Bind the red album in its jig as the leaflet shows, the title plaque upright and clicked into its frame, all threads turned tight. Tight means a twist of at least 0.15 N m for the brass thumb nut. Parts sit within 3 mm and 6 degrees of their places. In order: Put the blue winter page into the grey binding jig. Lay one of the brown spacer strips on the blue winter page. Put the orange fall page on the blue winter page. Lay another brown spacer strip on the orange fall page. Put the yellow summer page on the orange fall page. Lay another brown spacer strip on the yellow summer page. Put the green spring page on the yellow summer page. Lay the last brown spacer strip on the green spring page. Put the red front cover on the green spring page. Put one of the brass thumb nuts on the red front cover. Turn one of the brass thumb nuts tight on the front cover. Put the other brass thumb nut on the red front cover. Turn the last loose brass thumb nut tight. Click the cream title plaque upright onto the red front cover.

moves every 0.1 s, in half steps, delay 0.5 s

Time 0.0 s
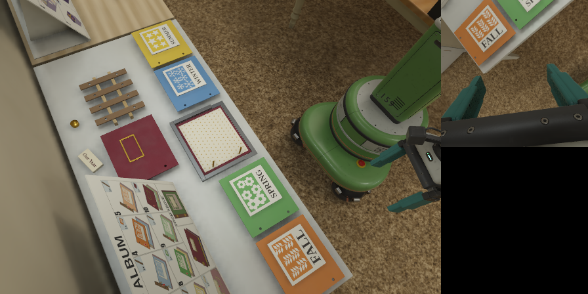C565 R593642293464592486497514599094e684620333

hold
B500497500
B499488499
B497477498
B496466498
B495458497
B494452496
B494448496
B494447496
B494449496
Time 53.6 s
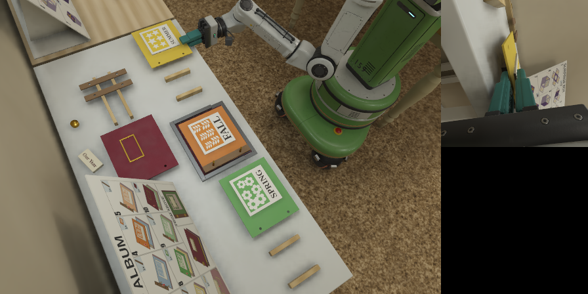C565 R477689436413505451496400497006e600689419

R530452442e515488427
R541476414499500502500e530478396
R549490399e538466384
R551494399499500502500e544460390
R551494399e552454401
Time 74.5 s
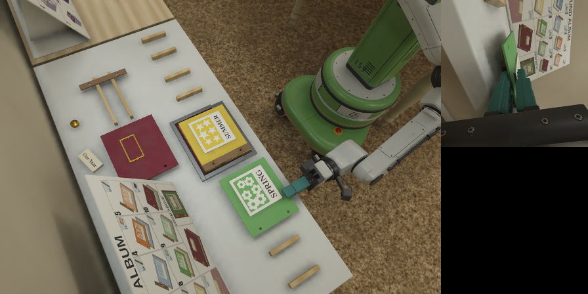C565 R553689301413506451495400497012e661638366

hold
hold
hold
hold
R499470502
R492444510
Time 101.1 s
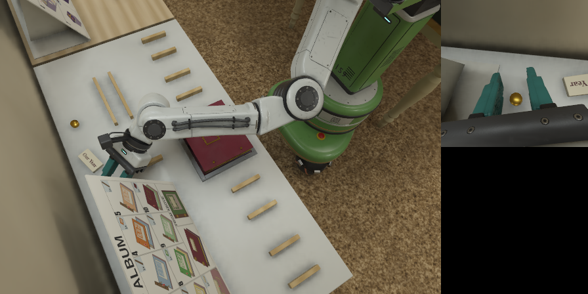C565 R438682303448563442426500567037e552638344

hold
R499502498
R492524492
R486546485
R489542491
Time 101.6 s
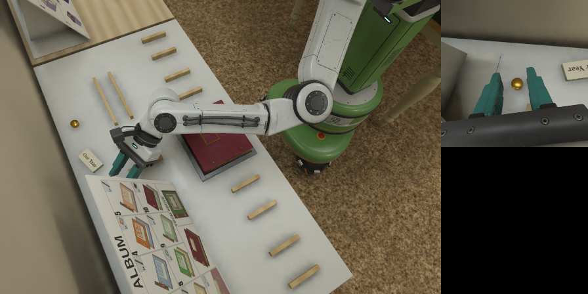C565 R443682308447563443426499567037e558640343

R497524497
R500516500
R500514500
R500508500
hold
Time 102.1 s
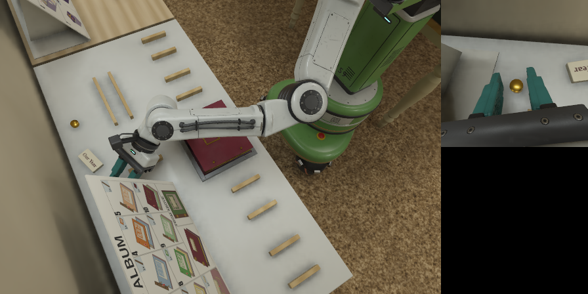C565 R441688305448563443426499567037e556641344

hold
R500498500499500498472
hold
hold
hold
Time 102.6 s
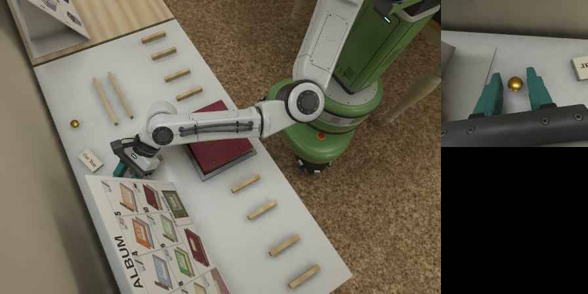C565 R441692305448563443426499567037e555643345

hold
hold
hold
hold
hold
hold
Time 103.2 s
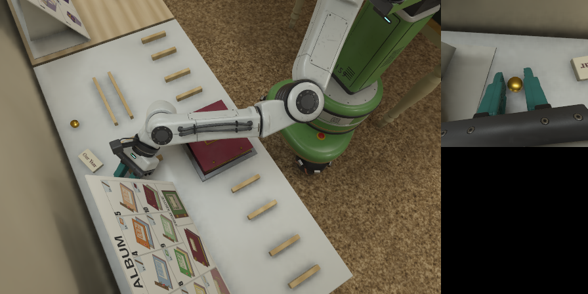C565 R441692305448564443426500567025e554643345

R500466500
R505434503
R526422512500502500500
R548434524
R572458534500504500500
R586484543500506500500
R595496542
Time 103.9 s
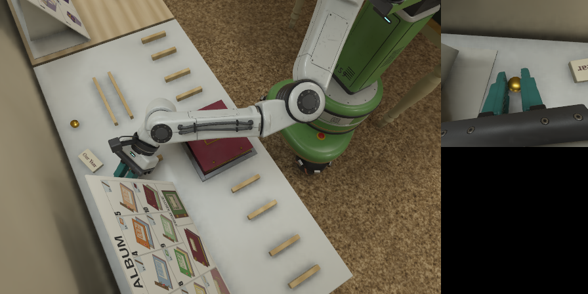C565 R441687305448563443426500567021e554642345

R598496539500504500500
R600498533502506499500e601522514
R601498526502506499500
R602496517
R603496513500504500500
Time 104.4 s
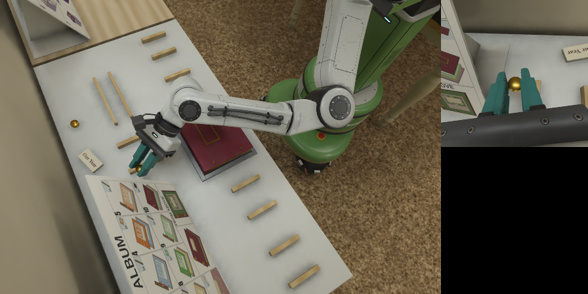C565 R458675313446563444428500570021e571641340

R603498511499506498500
R596502509501506498500e602490532
R568516506
R538528504
R515522500
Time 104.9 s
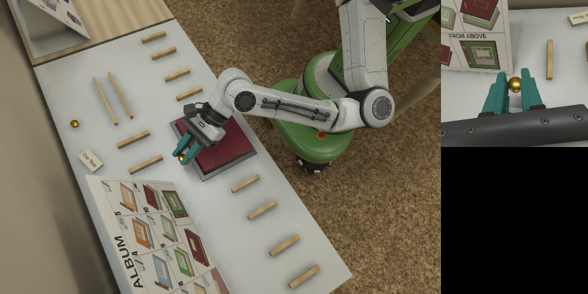C565 R485674320444563447431500573021e598645344

R506508498
hold
hold
R500508500500502500500
R500516500
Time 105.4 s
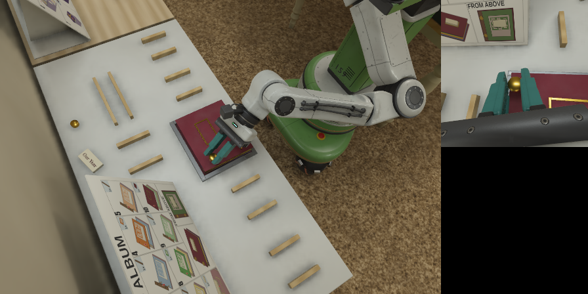C565 R503677322443564449434500575021e619645351

R500516500
R501512502
R500508500
R500506500
R500504500
hold
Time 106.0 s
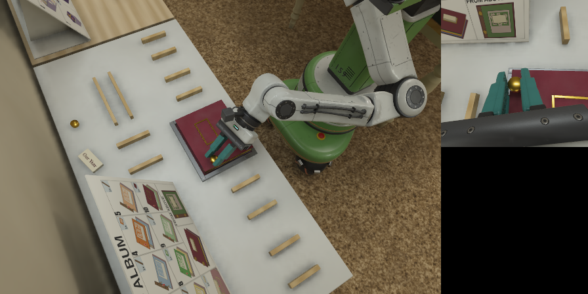C565 R503680321442564449434500575021e620645352

hold
R500500500498500501510
R500500500498500501508
R500500500500500500500
hold
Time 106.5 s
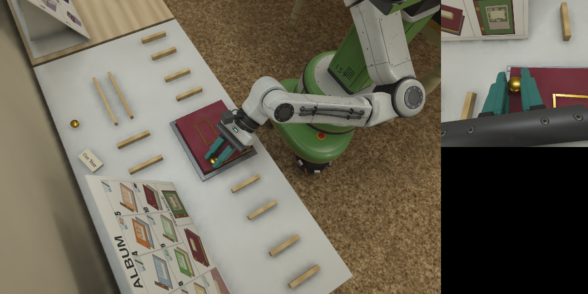C565 R503682322442564449434500575021e620646352

hold
hold
R500502500506496492500
R502502499521492480500
R500504500533484468500e436468449
R502504499540474464500
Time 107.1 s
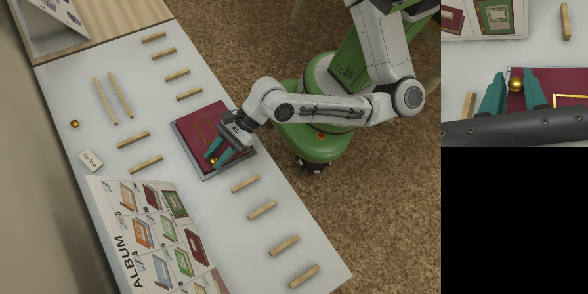C565 R503682322442564449434500575029e621646353

R502504501544464465500
R505502503547454466500
R505504505548438472500
R506504507549422480500
R505506509543406490500e443506497
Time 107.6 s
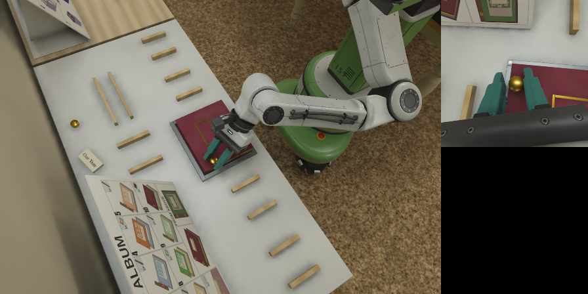C565 R503683321458580457428499569029e613642346

R502504508536396496500e466500497
R502502506525390501500e486492495
R501500502511388503500
R500500500502386501500
R500500500500386500500e494528514
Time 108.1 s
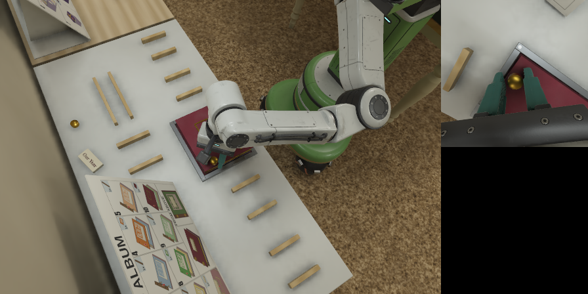C565 R505684322496599487402498519029e590639339

R500500500499386498500
R500500500499388498500
R500500500500388500500
R500498500500386500500e489530520
R500500500500388500500e496510507
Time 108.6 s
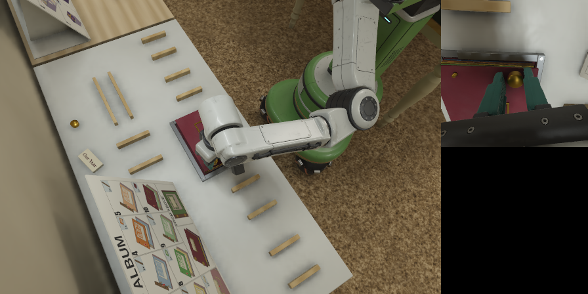C565 R505685323499600500433500425029e585641340

R500500500500390500500e504490493
R502498499500392500500e508484490
R501498502500392500500e501496498
R500500500500392500500e499496498
R500500500500392500500e497504503
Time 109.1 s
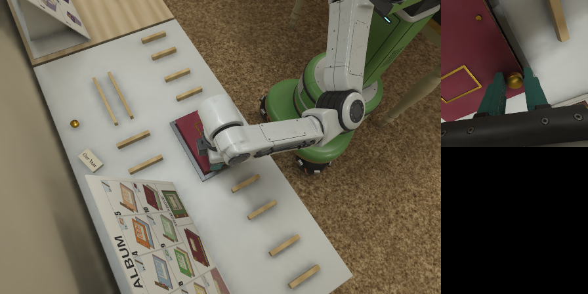C565 R505685323499600500531500405029e582649344

R500498500501392502500e495508505
R499500502501392502500e503494495
R500500500502392499500e506480486
R502498499502392499500e502490493
R500498500500392500500e497506505
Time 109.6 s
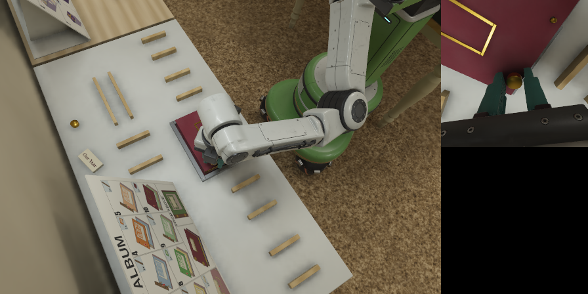C565 R505685323500600499597500475029e583647343

R501500502500390500500e497508505
R500500500500396500500
R500500500500432500500e498510507
hold
hold
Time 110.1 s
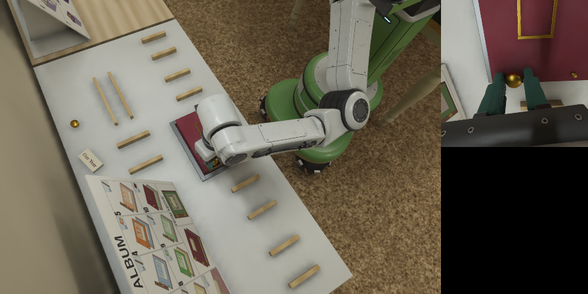C565 R505684323501600500573500568029e583646342

hold
R500498500500500500470
hold
hold
hold
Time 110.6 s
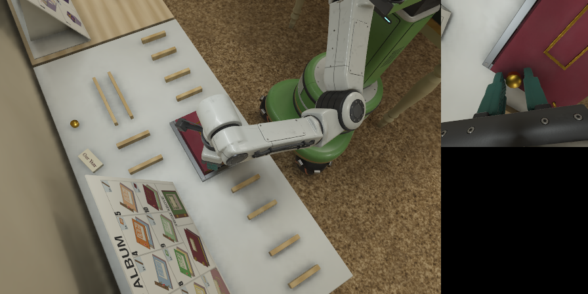C565 R505685323500600500521500598029e582648344

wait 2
R500500500500508500500
R498498501500550500500e519452470
R500498500500594500500e524430460
R502498499500616500500
R502498499500622500500e509462481
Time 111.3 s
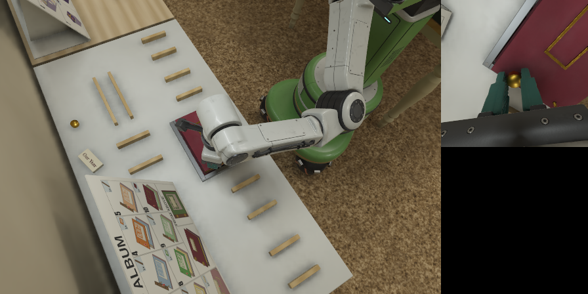C565 R505684323500600500521500598022e582648344

R500498500500622500500
R500500500500620500500e506466486
R500500500500620500500
R502500499500622500500
R502498499498622501500e505472488
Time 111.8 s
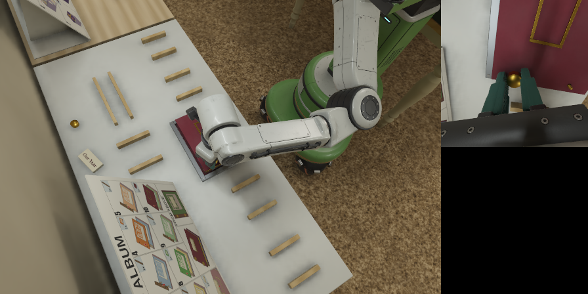C565 R505684323500600500571500570022e585638338

R502498499498622501500
R500500500498622501500
R500500500498620501500e500474492
R500500500498618501500
R499500498498616499500
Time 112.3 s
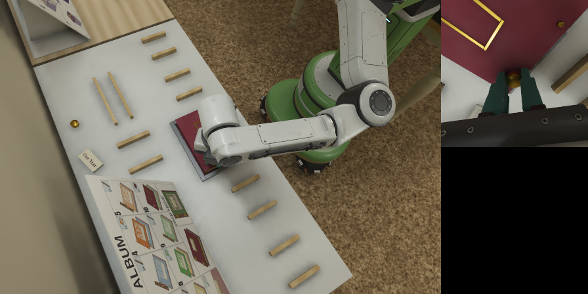C565 R505685323500600500594500467022e586630335

R499500498498618499500
R499500498498620501500
R502500499498622501500
R502500499498622501500
R499500498498620501500e496480495
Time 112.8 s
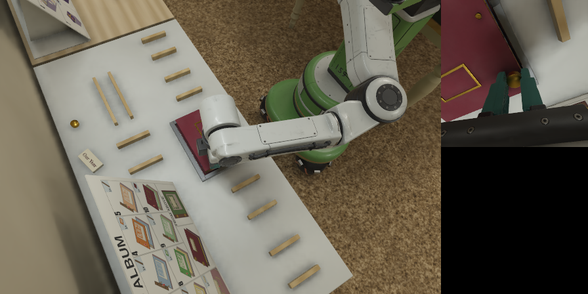C565 R505685323499600500512500401022e587623332

R499500498498620501500
R499500498498622501500
R500500500498622501500e499482496
R500500500500622500500
R500500500500616500510
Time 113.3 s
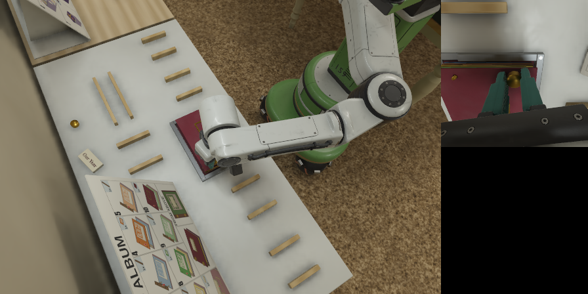C565 R505685323499600500416500445022e587620331

R500500500500576500507
R500498500500530500500
hold
R500500500500494500500e498494499
R500500500500454500500e502498499
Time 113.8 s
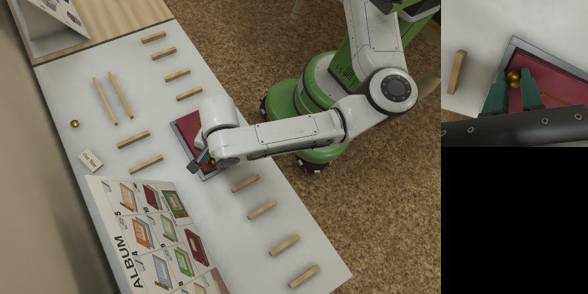C565 R505685323500600500414500551022e586615330

R500498500500410500500
R500498500500386500500
R500500500500380500500e503514503
R500500500500378500500
R500498500500378500500
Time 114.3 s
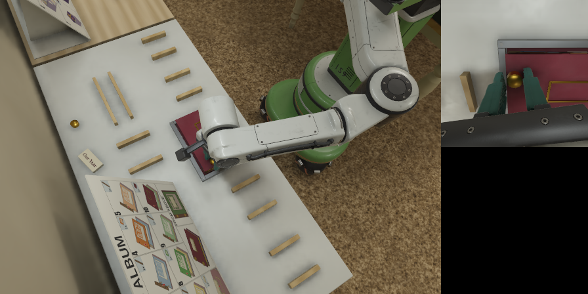C565 R505685323500600500435500576029e586614330

R501500502500378500500e501516504
R500500500500378500500
R500500500500378500500
R500500500500378500500e497518505
R501498502500380500500
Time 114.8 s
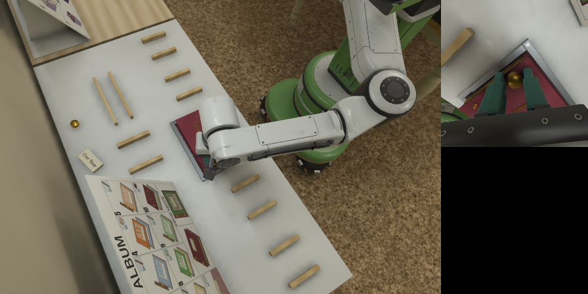C565 R505684323499600500401500488029e587617331

R501498502500380500500
R500500500500378500500e498522507
R500500500500378500500
R500500500500380500500
R501500502502380499500e496526509
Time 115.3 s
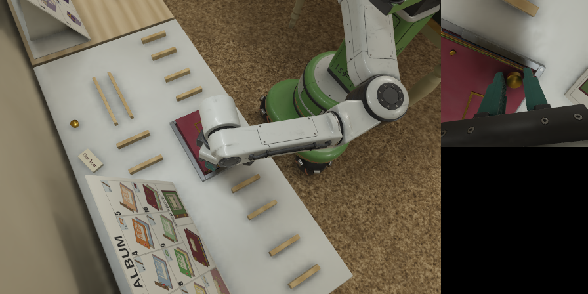C565 R505685323499600500468499405029e587622332

R500500500500378500500
R500498500500378500500e497526511
R500498500501380502500
R500500500500380500500e495528514
R501502502500378500500
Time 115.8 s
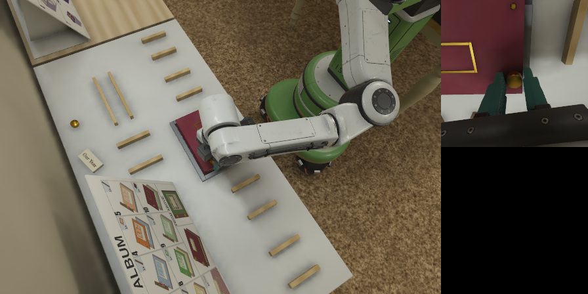C565 R505685323500600499571499430029e587629334

R500500500500378500500e492530515
R500498500500380500500
R500498500500384500471e490530515
R501500502500424500500
R500500500500470500500
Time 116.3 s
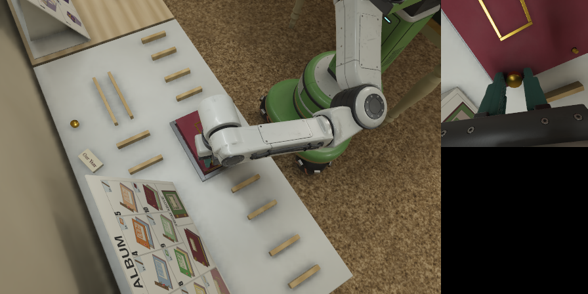C565 R505685323500600499594500533029e586637337

hold
hold
hold
R500500500500506500500
R500500500500546500500e510472485
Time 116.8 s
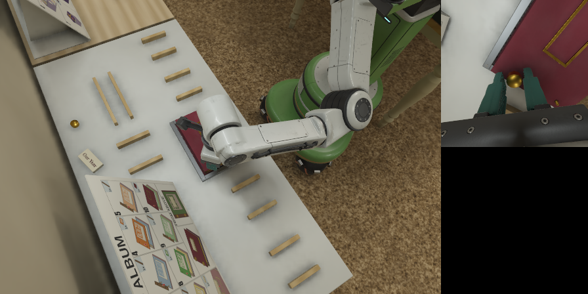C565 R505685323500600500524500597029e583644341

R500500500500592500500e515450473
R502500499500614500500
R500500500498620501500e510464483
R500500500498622501500
R500500500500622500500
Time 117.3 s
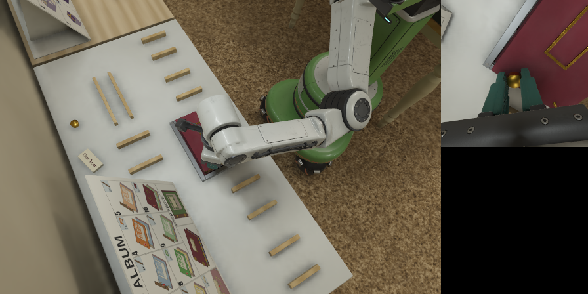C565 R505685323500600500523500597022e583644341

R500500500500622500500e505468488
R500500500498622501500
R500500500498622501500
R500500500498620501500e503472489
R500500500498618501500
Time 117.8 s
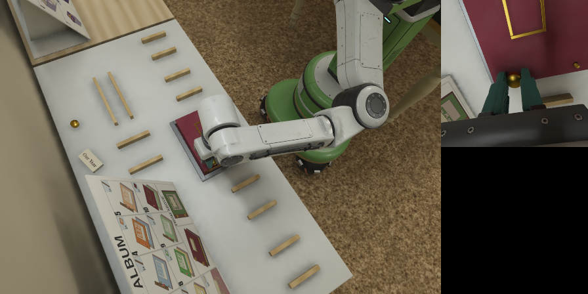C565 R505685323500600500594500535022e586634336

R500500500498618501500
R500500500498618499500
R500500500498620499500
R500500500499620498500
R500500500500622500500
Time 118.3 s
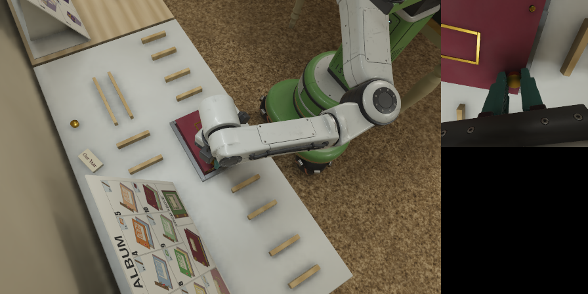C565 R505685323499600500572500431022e587626333

R500500500498622501500e501480496
R500500500498620501500
R500500500498620501500
R500500500500622500500e498478494
R500500500500622500500
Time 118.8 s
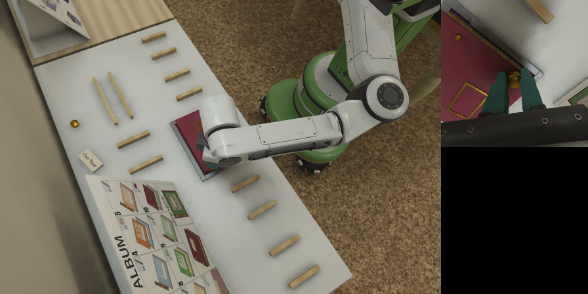C565 R505685323499600500471500404022e587622332

R500500500498622501500
R501500502498622501500e497484497
R501500502500618500500
R501500502500580500500
R500500500500534500500
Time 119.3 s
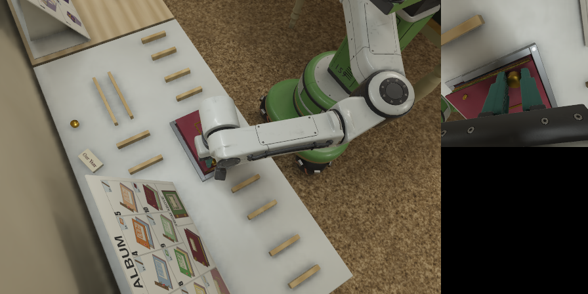C565 R505685323500600500401500484022e587617331

hold
hold
R500500500500500500510
R500500500500500500507
hold
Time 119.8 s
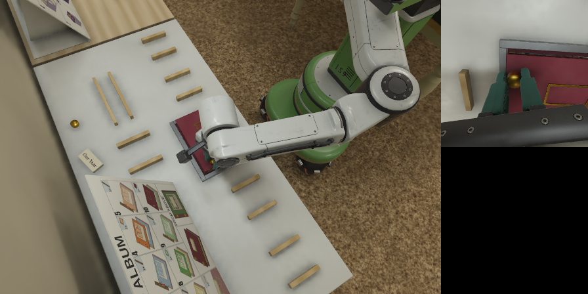C565 R505685323500600500434500575022e586613330

hold
R501500502500496500500
R501498502500460500500
R500498500500412500500e502506501
R500498500500386500500
R500500500500380500500e505512503
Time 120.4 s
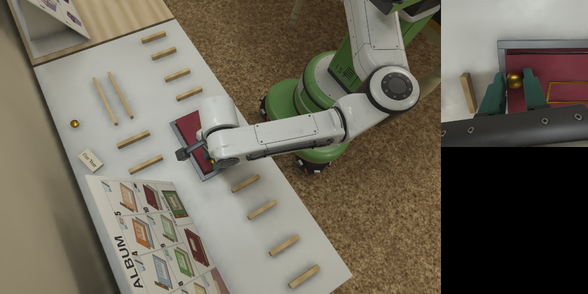C565 R505685323500600500436500577032e586613330

R500500500500378500500
R500498500500378500500
R500500500501378502500e503514503
R502500499500378500500
R502498499502380499500
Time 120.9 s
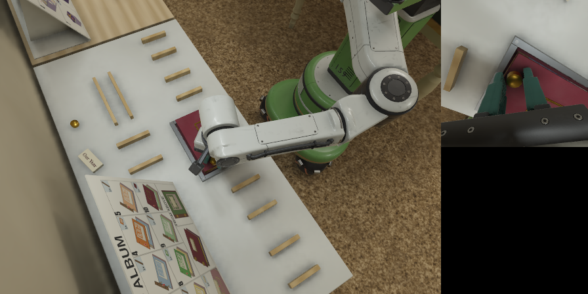C565 R505685323500600500403500524029e586615330

R501500502502380499500e502520506
R500500500500378500500
R500498500500378500500
R500500500500378500500e500522506
R500500500500380500500
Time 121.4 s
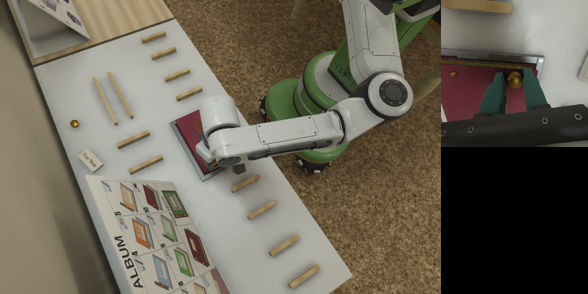C565 R505685323499600500437499423029e587619331

R499500502500380500500
R500500500500378500500e496524509
R500500500500378500500
R500498500500380500500e496524509
R501500502500380500500
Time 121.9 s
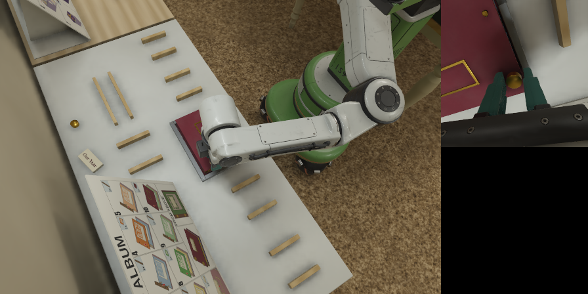C565 R505685323499600499542499409029e587625333

R501500502500378500500e495528512
R500500500501378502500
R500498500501380502500
R500500500502380499500e492530515
R500500500502382499471
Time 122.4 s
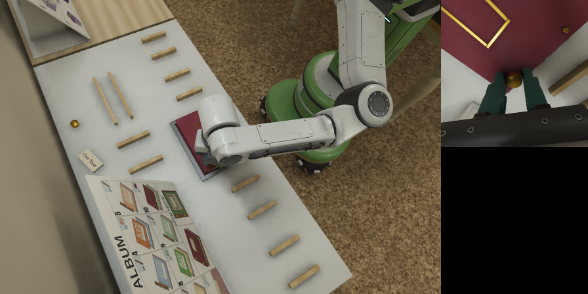C565 R505685323500600499600500498029e586632335

R500500500500418500500
R501500502498466501500
hold
hold
hold
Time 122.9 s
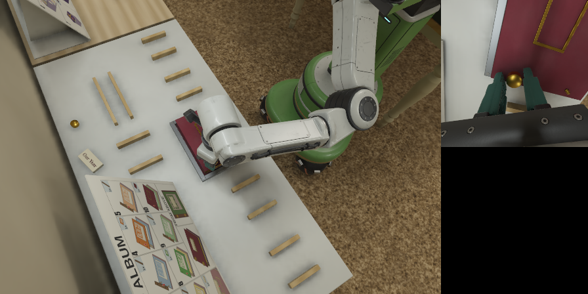C565 R505685323500600500545500589029e585641339

R500500500500504500500
R500500500500540500500e505478488
R500500500500588500500e512450474
R500500500499614498500e511444472
R500500500499620498500
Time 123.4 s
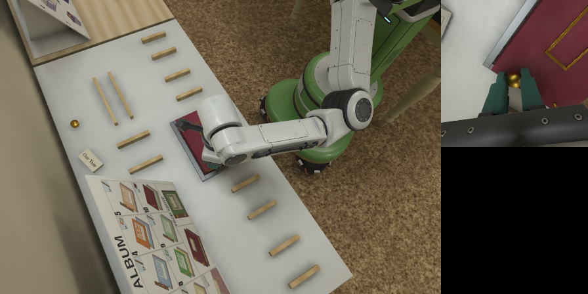C565 R505685323500600500521500598021e584644341

R500500500500622500500
R500500500500622500500e505468486
R500500500500622500500
R500500500498622501500
R500500500498620501500e504472491
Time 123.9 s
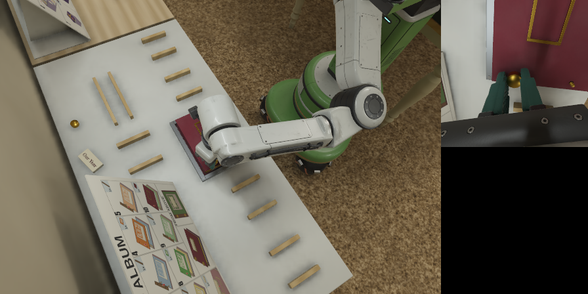C565 R505685323500600500576500566021e586636337

R500500500498620501500
R500500500500620500500
R500500500499618498500
R500500500498618499500
R500500500498620501500
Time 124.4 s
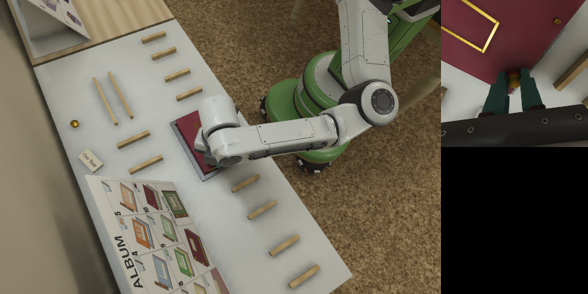C565 R505685323500600499592500460021e587629334

R500500500500620500500
R500500500500620500500e500478494
R500500500498622501500
R500500500498622501500
R500500500498620501500e496480495
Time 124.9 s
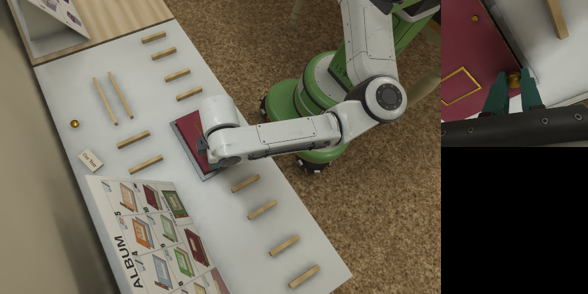C565 R505685323499600499506499400021e587623332

R500500500498620501500
R500500500498622501500
R500500500500622500500e497484497
R500500500500622500500
R500500500498620501510
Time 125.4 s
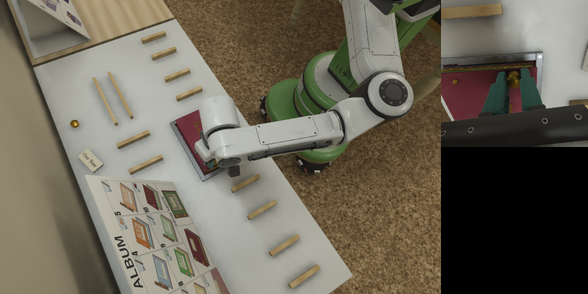C565 R505685323499600500413499451021e587619331

R500500500498586501508e495488497
R500500500500538500500
hold
R500498500500498500500
R500498500500464500500
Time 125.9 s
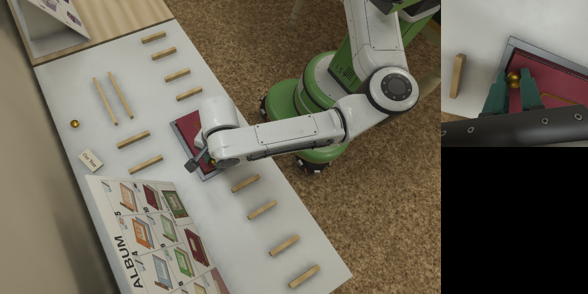C565 R505685323500600500418500557021e586614330

R500498500500416500500
R500500500500388500500e505512503
R500500500500380500500
R500500500500378500500
R501500502500378500500e503514503
